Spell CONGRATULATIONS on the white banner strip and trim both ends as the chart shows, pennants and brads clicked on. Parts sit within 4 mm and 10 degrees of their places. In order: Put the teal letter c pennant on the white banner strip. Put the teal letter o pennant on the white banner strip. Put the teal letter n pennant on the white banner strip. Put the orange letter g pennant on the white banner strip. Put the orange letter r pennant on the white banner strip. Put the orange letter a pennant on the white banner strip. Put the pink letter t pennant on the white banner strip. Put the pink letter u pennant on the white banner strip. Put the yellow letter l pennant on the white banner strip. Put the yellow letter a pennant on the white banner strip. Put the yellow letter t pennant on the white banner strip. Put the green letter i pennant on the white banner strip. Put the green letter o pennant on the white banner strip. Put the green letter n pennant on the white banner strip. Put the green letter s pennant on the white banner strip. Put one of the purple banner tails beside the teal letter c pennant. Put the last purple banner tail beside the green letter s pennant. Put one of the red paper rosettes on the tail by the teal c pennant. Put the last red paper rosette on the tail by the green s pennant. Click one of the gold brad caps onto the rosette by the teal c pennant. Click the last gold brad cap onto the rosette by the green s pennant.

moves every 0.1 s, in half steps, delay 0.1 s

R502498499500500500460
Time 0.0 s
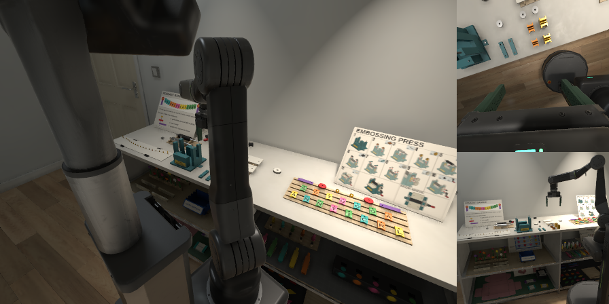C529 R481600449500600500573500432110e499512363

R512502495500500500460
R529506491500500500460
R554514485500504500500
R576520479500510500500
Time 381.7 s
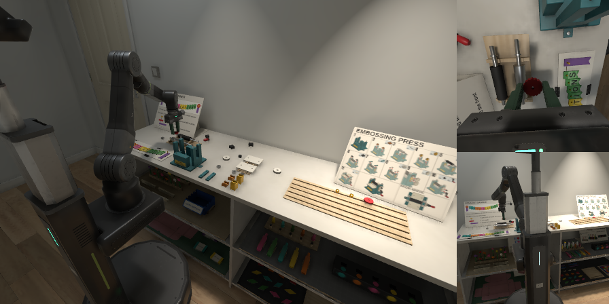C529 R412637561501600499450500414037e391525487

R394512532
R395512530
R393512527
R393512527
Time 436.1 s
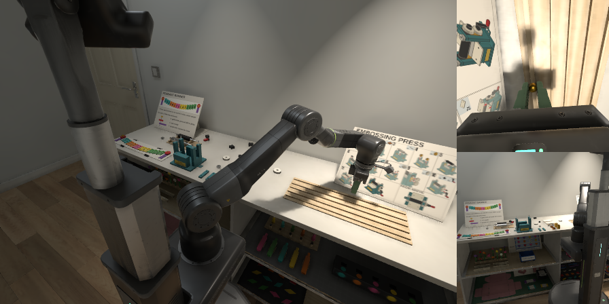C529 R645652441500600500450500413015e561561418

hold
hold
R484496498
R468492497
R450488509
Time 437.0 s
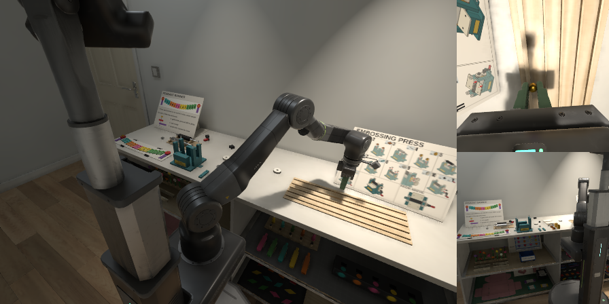C529 R630650446500600500450500413015e551550419

R400482550
R400482550
R402484550
R401484552
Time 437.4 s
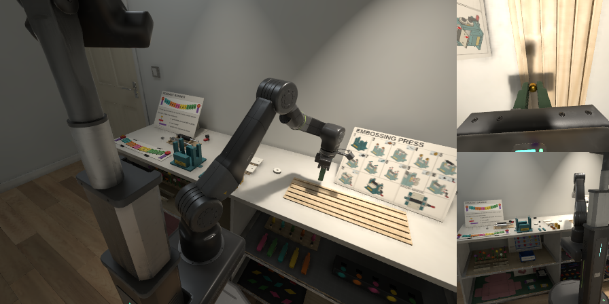C529 R609646458500600500450500413015e537539423

R401484552
R400482550
R400482550
R401482552
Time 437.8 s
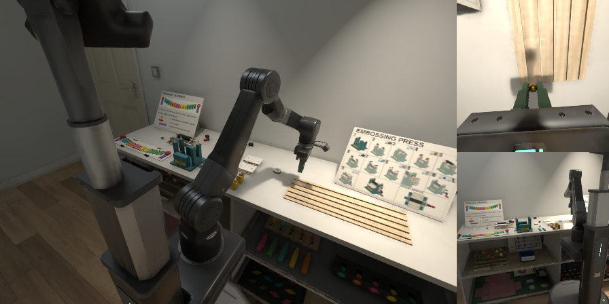C529 R587643469500600500450500413015e524532425

R401484552
R402484550
R402484550
R402482550
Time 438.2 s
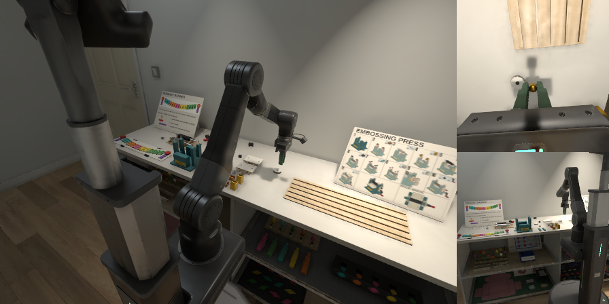C529 R566640480500600499450500414015e511528427

R402484550
R402484550
R402484550
R402482550
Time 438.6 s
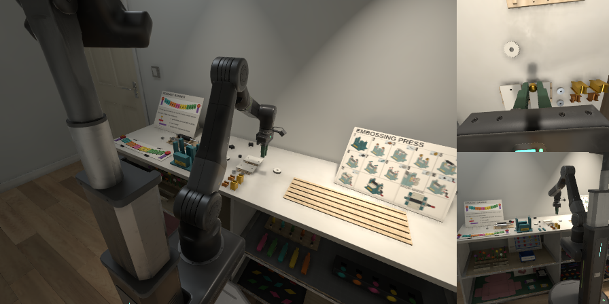C529 R544636492500600499450500414015e500525429

R404482551
R404484549
R402484548
R402482550
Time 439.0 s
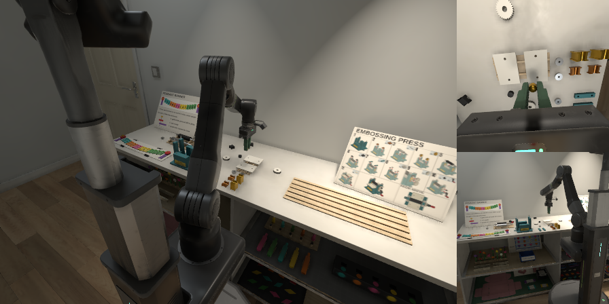C529 R523633503500600499450500414015e490525432

R402484550
R404484551
R404484549
R404484549
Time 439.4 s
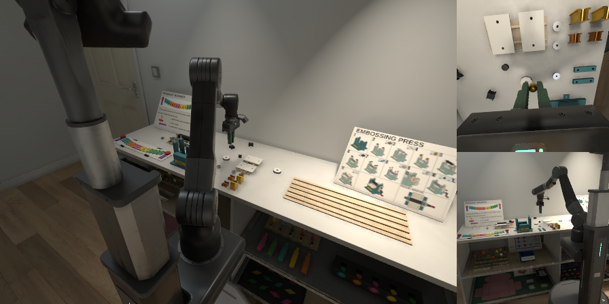C529 R501629515500600499450500414015e481527436

R404484551
R404482551
R405482551
R405484551
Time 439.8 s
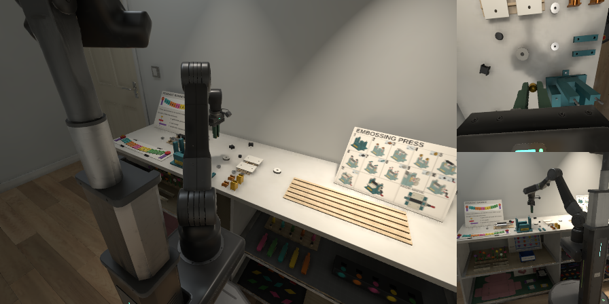C529 R480626526500600499450500414015e472531441

R405484551
R405484551
R404482551
R401484546
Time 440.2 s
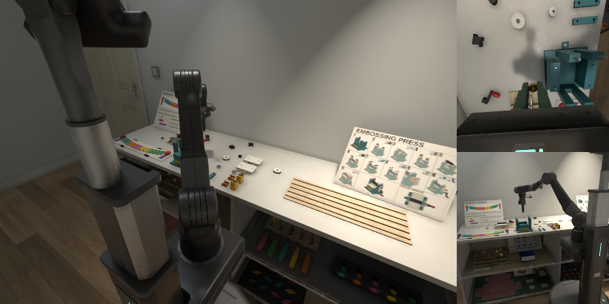C529 R459623538500600499450500413015e462539449

R401484536
R406484520
R414488506
R433498496
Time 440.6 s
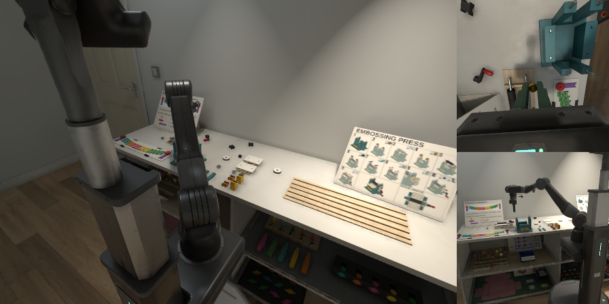C529 R437619546500600499450500414015e451549456

R451510489
R457534484
R452558477
R446576469
